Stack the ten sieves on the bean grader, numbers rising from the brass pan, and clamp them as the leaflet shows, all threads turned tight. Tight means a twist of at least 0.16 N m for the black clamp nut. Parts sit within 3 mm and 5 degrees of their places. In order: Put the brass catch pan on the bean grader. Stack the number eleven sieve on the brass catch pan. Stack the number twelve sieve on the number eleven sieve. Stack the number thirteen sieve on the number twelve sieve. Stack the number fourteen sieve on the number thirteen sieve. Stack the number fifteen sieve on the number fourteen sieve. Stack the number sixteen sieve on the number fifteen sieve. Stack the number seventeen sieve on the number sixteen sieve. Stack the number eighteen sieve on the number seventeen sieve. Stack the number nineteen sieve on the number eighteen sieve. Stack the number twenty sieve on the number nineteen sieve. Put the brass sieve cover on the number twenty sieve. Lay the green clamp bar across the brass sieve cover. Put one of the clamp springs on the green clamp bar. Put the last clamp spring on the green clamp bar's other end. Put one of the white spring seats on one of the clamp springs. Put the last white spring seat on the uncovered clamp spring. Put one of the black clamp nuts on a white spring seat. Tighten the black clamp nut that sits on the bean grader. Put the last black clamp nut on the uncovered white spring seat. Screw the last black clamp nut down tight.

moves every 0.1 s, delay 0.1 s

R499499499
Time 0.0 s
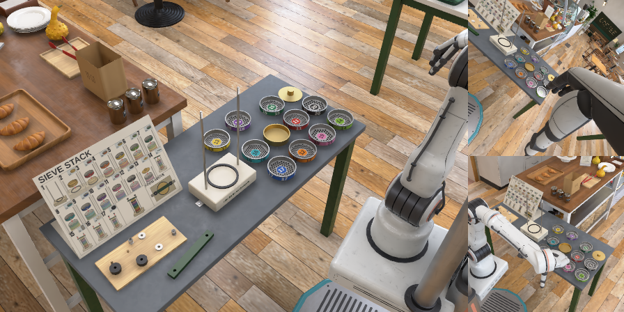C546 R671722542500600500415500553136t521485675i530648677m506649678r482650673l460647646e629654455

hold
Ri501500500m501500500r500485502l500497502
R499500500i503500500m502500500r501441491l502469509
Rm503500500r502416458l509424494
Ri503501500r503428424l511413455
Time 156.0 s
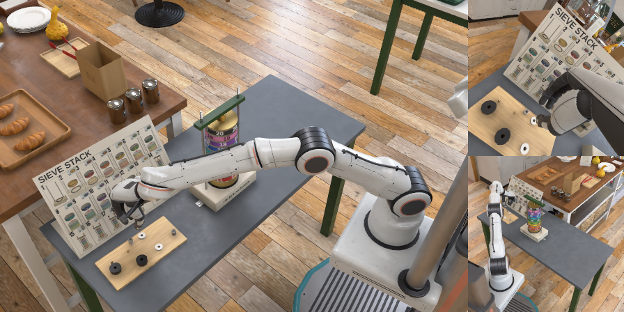C546 R419806464502600500422501562024t521544676i533589678m509589678r486557594l470555585e548720459

R496518496
R499508500
hold
R501498501
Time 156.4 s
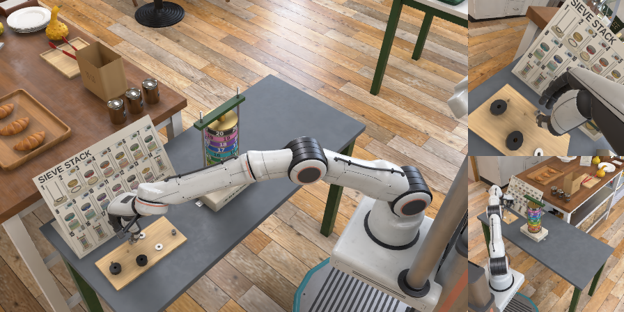C546 R416815461501600500421500561024t521544676i533589678m509589678r486557594l470555585e545726458

hold
hold
hold
R500507501
R500515502
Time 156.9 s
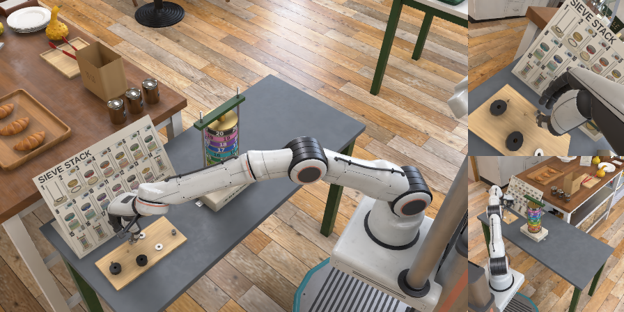C546 R415815461500600500421500561024t521544676i533589678m509589678r486557594l470555585e545725458

R500520502
R501516501t500502500i500498500m500498500
R501510501t500505500i500496500m500495500
hold
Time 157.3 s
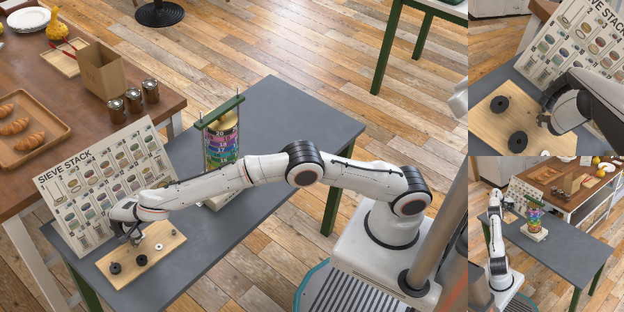C546 R415823462500600500421500561022t521545676i533588678m509588678r486557594l470555585e543729458

Rt500504500i500496500m500495500
Rt500504500i500496500m500495500
Ri500496500m500495500
Rt500504500i500496500m500495500
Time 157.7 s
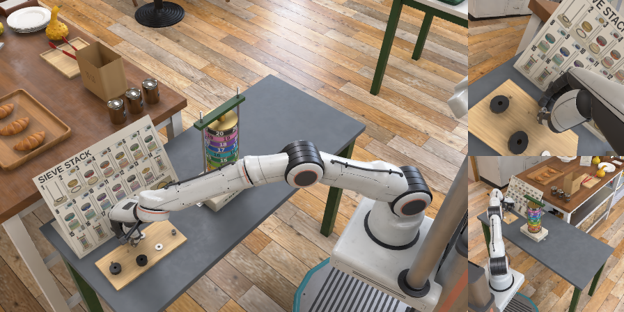C546 R415823462500600500421500561011t521550677i533583678m509581678r486557594l470555585e543729458

Rt500499500i500496500m499500500
Ri500496500m500501500
R502498500t500502500i500500499m500499500
R502491500t501507498i500500499m500496499r500500498l501500499
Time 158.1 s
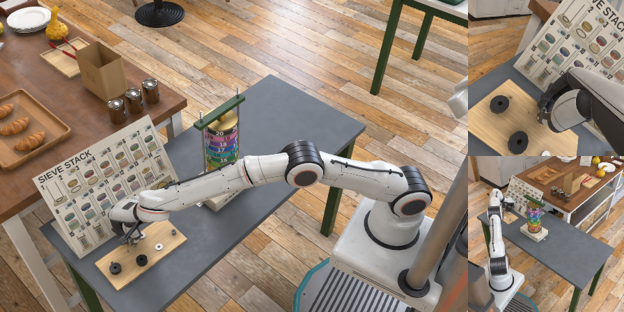C546 R415823462500600500421500561009t521549677i534578678m509581678r486557594l470555585e543729458

R503481501t501509498r500500496l501500496
R506469505i499498500m500496498r500500496
R512462510500501500500i499496499m500496498r500500496l501501496
R518458516r500500496l501501496
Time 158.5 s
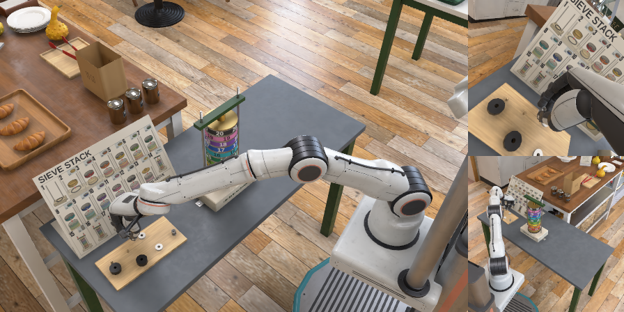C546 R417814463500600500421500562006t522553676i534580678m509579678r486557590l470556581e545725459

R522456520500502500500r500500496
R524455522t500508498m500495498r500501496l500501497
R525456521500501499500i499496499r500501496l500501497
R526455522t500509497r499501496l500501497
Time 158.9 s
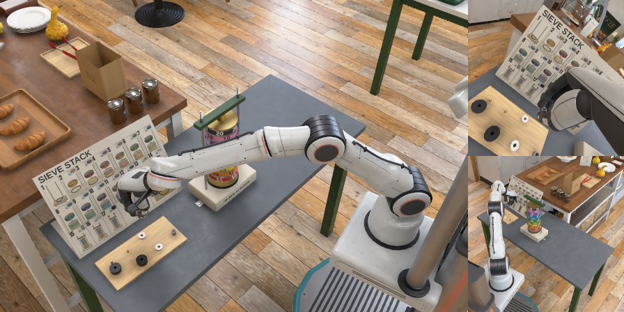C546 R425796472499600500423499563005t522553677i534579678m509579678r486557585l470557577e555710462

R525456521500501499500r499501496l500501497
R524455521l500501497
R524454521500501498500
R525455520500501498500r500502498l500501499
